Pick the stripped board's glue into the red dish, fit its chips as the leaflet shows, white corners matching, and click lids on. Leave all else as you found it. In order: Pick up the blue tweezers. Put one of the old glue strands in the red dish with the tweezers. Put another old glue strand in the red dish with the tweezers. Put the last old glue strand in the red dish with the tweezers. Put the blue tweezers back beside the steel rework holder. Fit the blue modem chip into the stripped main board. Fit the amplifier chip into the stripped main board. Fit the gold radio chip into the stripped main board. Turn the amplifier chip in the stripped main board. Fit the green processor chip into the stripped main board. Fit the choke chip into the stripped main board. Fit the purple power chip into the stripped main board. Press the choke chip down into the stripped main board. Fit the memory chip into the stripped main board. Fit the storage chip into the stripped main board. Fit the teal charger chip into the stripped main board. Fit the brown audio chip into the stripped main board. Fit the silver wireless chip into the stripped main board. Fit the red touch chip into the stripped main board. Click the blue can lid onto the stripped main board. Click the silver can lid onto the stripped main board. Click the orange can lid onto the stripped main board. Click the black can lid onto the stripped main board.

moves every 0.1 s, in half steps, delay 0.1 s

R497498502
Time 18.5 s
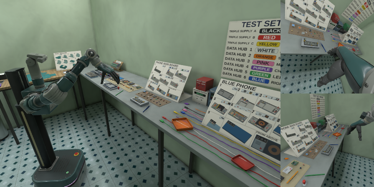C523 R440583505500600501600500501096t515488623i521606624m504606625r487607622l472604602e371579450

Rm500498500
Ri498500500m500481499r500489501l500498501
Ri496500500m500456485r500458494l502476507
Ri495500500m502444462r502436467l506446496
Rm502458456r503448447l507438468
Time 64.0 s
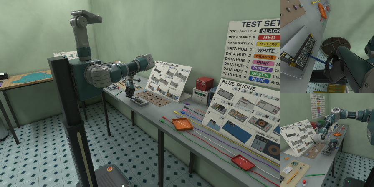C523 R468624524463586464548484414000t518538606i519552608m506544568r490541561l479540555e505551499

hold
hold
hold
hold
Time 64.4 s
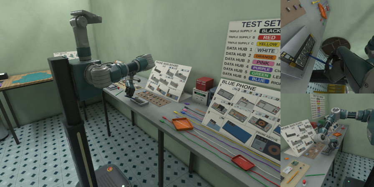C523 R468624524463586464548484414000t518538606i519552608m506544568r490542560l479540554e505551499

Ri501496498m500501499
Rt501505498i501495497m500501498r499500498l500501499
Rm500500497l500501498
Rm500500497r500501497
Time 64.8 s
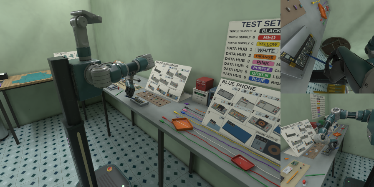C523 R468624525463586464548484414000t518538606i519552608m506544566r490542559l478541553e505551499

Rl500501498
Rm500501498r500501498
R500496500
R500492500
R500488500
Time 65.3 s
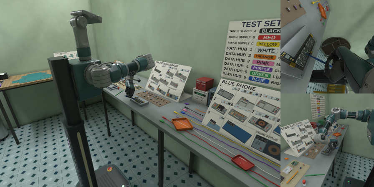C523 R468624525463586464548484414000t518538606i519552608m506545563r490543556l478542551e505550499

R497486499
R497484499
R497486499
hold
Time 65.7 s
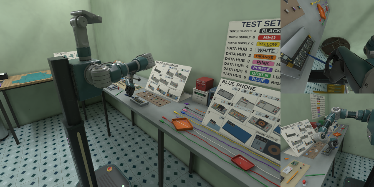C523 R468621525463586464548485414000t518538606i519552608m506545563r490543556l478542551e505549498

R499496498
hold
hold
hold
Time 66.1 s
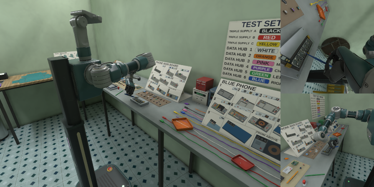C523 R468620524463586464548484414000t518538606i519552608m506545563r490543556l478542551e506548498

R512496481500498500500
R527492457500496500500
R546488431500494500500
R557486415500490500500
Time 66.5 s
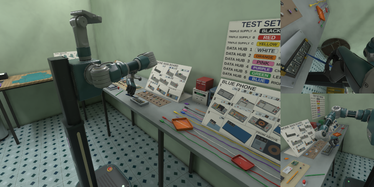C523 R473619517464586463550485415000t518538606i519552608m506545563r490543556l478542551e511546492

R564486406500488500500e548466423
R563488404498488501500e536446426
R562492407497490499500e531446424
R562496407497488499500e532468416
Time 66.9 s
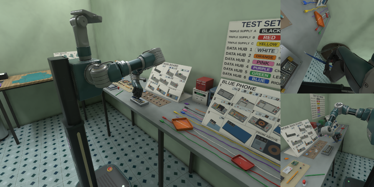C523 R487617498467586461557485419000t518538606i519552608m506545563r490543556l478542551e519537476

R562498407498488501500e533482409
R564498406500488500500e528484405
R562498407499488498500
R562498407499488498500
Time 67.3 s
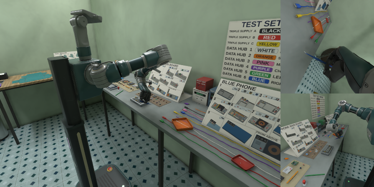C523 R499617481469585458562485423000t518538606i519552608m506545563r490543556l478542551e524534461

R562498407497488499500
R562498407500488500500
R563498409499488498500e497492393
R563498409499488498500e490504386
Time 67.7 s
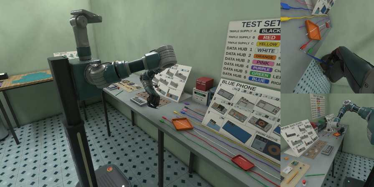C523 R514617459473585455569485429000t518538606i519552608m506545563r490543556l478542551e526532434

R563500409499488498500
R563500409499488498500
R565498408499488498500
R566498409499488498500
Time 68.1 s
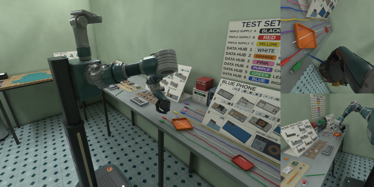C523 R528617440476585453574485435000t518538606i519552608m506545563r490543556l478542551e522535410

R566500409499488498500
R566500409499488498500
R566500409499488498500e433582389
R568498408499488498500e426580405
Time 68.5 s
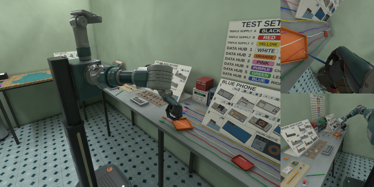C523 R542617422480585452580486441000t518538606i519552608m506545563r490543556l478542551e510548386

R568498405498488497500e427568421
R569498407498488497500e435548437
R569496407498488497500e443530451
R568496405498488497500e451512460
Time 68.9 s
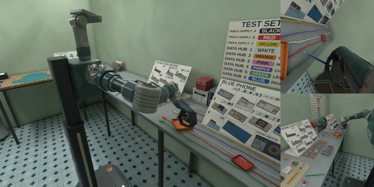C523 R554617405483585450583485447000t518538606i519552608m506545563r490543556l478542551e500557375

R568496405498488497500e459504469
R568496405499488498500e466504476
R571496406499488498500e472506482
R569496407501486497500
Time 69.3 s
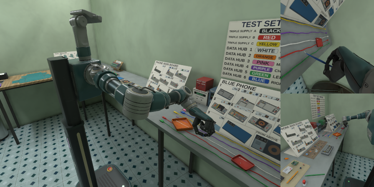C523 R569617383487584448588485454000t518538606i519552608m506545563r490543556l478542551e490559368

R569498407500486496500
R569502407499488498500
R570508409499488498500
R568516413501488497500e523498514
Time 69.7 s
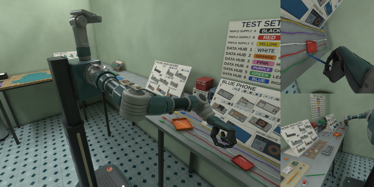C523 R583618364492584447591485462000t518538606i519552608m506545563r490543556l478542551e490559368

R562520421500488496500e527496516
R551522435500490496500e532494520
R537518453
R526510470499496498500
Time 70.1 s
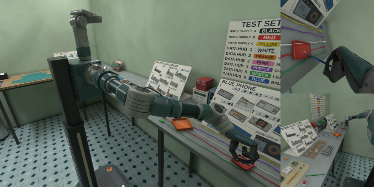C523 R594623350496584446593484467000t518538606i519552608m506545563r490543556l478542551e494558371

R514502484
hold
hold
hold
hold
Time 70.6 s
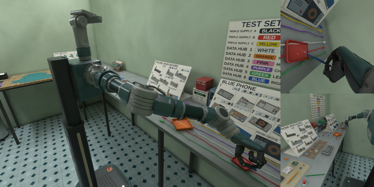C523 R596623348496584446594484469000t518538606i519552608m506545563r490543556l478542551e496557372

R497498502
R496498505
hold
R497496502
hold
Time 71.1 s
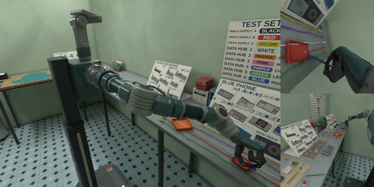C523 R596623349497584446594484469000t518538606i519552608m506545563r490543556l478542551e496557372

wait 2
R496504500
R496512500
R496518500
R496518500502500499500
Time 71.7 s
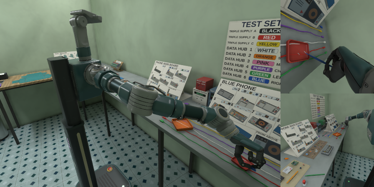C523 R596624349497584446593483469000t518538606i519552608m506545563r490543556l478542551e496557372

R496514500
R496510500
hold
hold
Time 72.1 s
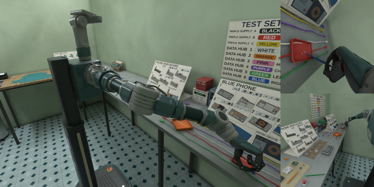C523 R596628349497584446593483468000t518538606i519552608m506545563r490543556l478542551e497557373

hold
hold
hold
R496498500
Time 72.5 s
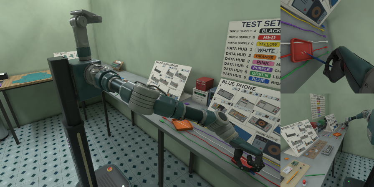C523 R596628349497584446593483469000t518538606i519552608m506545563r490543556l478542551e497557373

hold
hold
hold
hold
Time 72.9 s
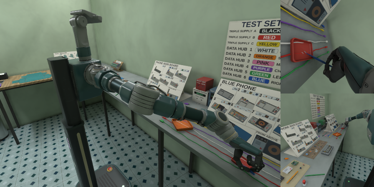C523 R596628349497584446593483469000t518538606i519552608m506545563r490543556l478542551e497557373

hold
hold
hold
hold
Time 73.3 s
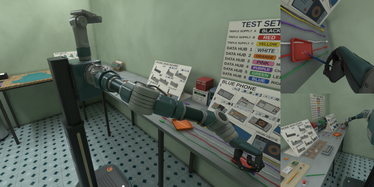C523 R596628349497584446593483469000t518538606i519552608m506545563r490543556l478542551e497557373

hold
hold
hold
hold
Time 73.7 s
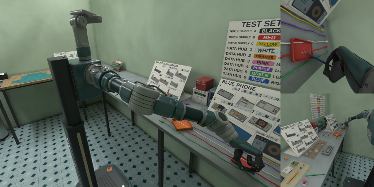C523 R596628349497584446593483469000t518538606i519552608m506545563r490543556l478542551e497557373

hold
hold
hold
Rt500504498
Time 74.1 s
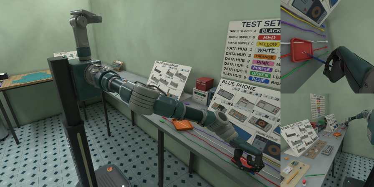C523 R596628349497584446593483469000t518538606i519552608m506545563r490543556l478542551e497557373

Rt500503499i501496498m500500501
Rt500502499i500497498m500499502r500500501l501499501
R496498500i500498499m500499503r500499503l501499502
R494496494t500501499m500499504l501499503
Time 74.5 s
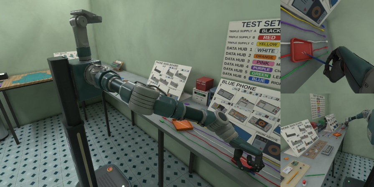C523 R596628349497584446593483469000t518538607i519552608m506544564r490543557l478541552e497557373

R493492488m500500504r500499503l500499503
R493478488m500500504r500499503l500499503
R491466501i500498499r500499503
R475462532500502500500m500500502l501500502
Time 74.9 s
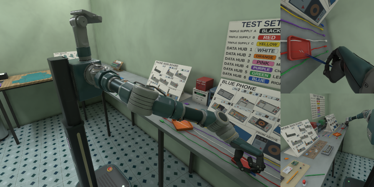C523 R595626347497584446593483468000t517537606i519552608m506544569r490541561l478540555e495557371

R455466561m500500502
R440478582500502500500r500500501
R431490590501502502500l500500501
R430498596501504502500m500500501r500500501e482504490
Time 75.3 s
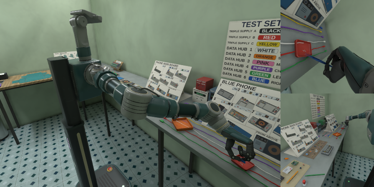C523 R586620359497584446593483467000t517537606i519552608m506543571r490541563l479540557e488558366

R431500597e490508495
R431500597i500499499m500500501
R430500596501504502500
R430500596
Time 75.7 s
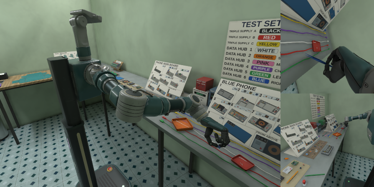C523 R575620376496585447593483466000t517537606i519552608m506543571r490541564l479540557e486559365

R431500597501504502500
R429500598
R429500598501504502500
R430500596
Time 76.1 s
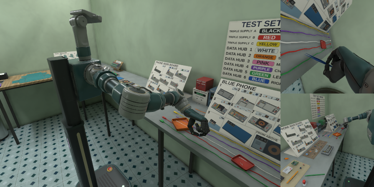C523 R559620397495585448592483464000t517538606i519553608m506543572r490541564l479540557e491557369

R430500596499504503500
R430500596499504503500
R431500597
R435500592501504502500
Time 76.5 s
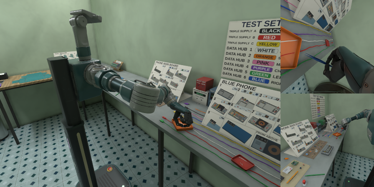C523 R546620417494585448591484462000t517538606i519553608m506543572r490541564l479540557e503556378

R436500590
R435500588501504502500
R434498591500504500500e579426627
R434494591e572424641
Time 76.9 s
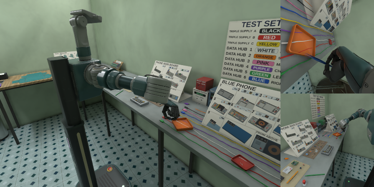C523 R534620435493586449591484461000t517538606i519553608m506543572r490541564l479540557e518548397

R430496596498504501500e558450645
R431498593498504501500e543474641
R432498595500504500500e530486642
R432500595501504502500e518488638
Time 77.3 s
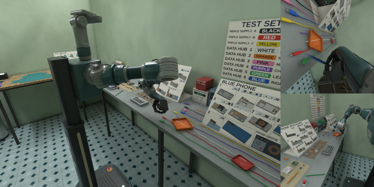C523 R520619454493585448590483459000t517538606i519553608m506543572r490541564l479540557e527541427

R431500597501504502500e502472650
R431500597501504502500e482456660
R431498597500506500500e469454654
R430498596e463478634
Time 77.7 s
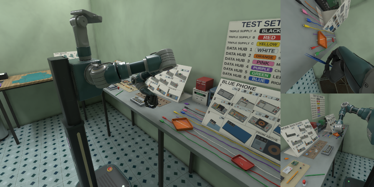C523 R509620471491586449589484458000t517538606i519553608m506543572r490541564l479540557e527536450

R432498595e457484619
R432500595503504501500e448490613
R433498596e448500601
R433500596e450514590
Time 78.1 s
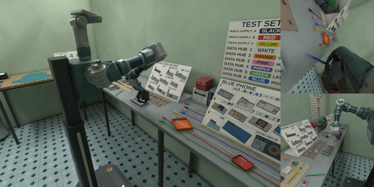C523 R495619490490586449588484455000t517538606i519553608m506543572r490541564l479540557e518532476

R434500595500502500500
R438500586
R445500574502502499500e459528556
R458502557e479540534
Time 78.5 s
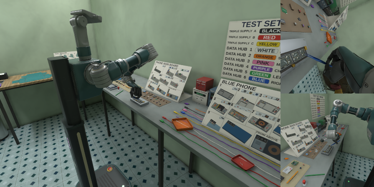C523 R481619511490586450587483454000t517538606i519553608m506543572r490541564l479540557e505537496

R471502540e493546519
R483506522500502500500e499540510
R492508510e500526504
R495506503e501516502
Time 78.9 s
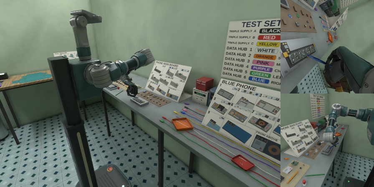C523 R475620519489586450586484452000t517538606i519553608m506543572r490541564l479540557e504544499

Re502506499
hold
R499500498
hold
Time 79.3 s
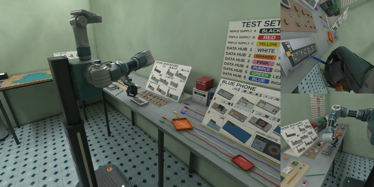C523 R475621519489586450586484452000t517538606i519553608m506543572r490541564l479540557e504545499

hold
hold
R499502498
hold
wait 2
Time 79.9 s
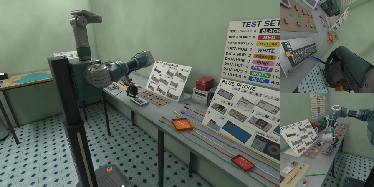C523 R476621519489586450586484452000t517538606i519553608m506543572r490541564l479540557e504545499

R500502500
R502504496i500498499
R502506496
R501506494501502502500
R501508494
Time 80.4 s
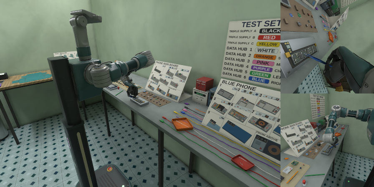C523 R476622518489586450586484452000t517538606i519553608m506543572r490541564l479540557e505546499

R500506493
R499506494e498496501
R500506496e497490502
Re497490502
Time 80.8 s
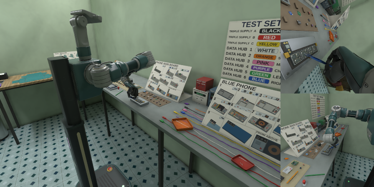C523 R477624517488586451586485452000t517538606i519553608m506543572r490541564l479540557e505545498

hold
R497500499
hold
hold
Rt501503499i501496498m500500499r500500499l500500499
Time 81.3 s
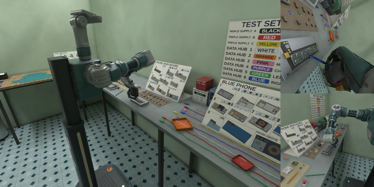C523 R477624517488586451586485452000t517538606i519553608m506543572r490541564l479540557e505545499

Rm500500498r500500498l500500498
R496500498m500500497r500500497
R496502498l500500498
Rm500501498r500501498
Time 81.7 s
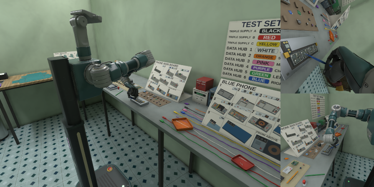C523 R477624517488586451586485452000t518538606i519552608m507543569r490541561l478540556e505545499

hold
hold
Rt501505498i501496498m500500498r500500499l501501499
Ri501495497m500500497r500501498l501501498
Rr500501497
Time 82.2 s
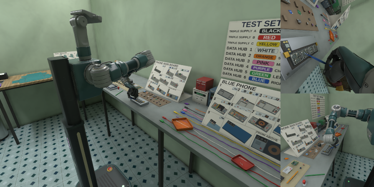C523 R477624517488586451586485452000t518538606i520552608m507544567r490541560l479540554e505545499

Rm500500497l500501498
Rm500501498r499501498
Rl500501499
R498496501
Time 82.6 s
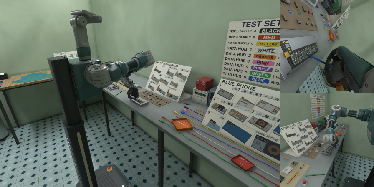C523 R477624517488586451586485452000t518538606i520552608m507545563r490543557l478542552e505545499

R498492501
R498486501
R497484499
R497484499
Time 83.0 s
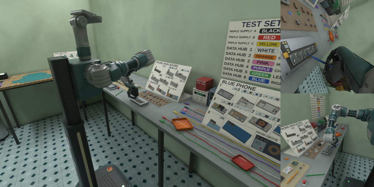C523 R477623517488586451586485452000t518538606i520552608m507545563r489543556l478542552e505544498

R497486499
hold
hold
hold
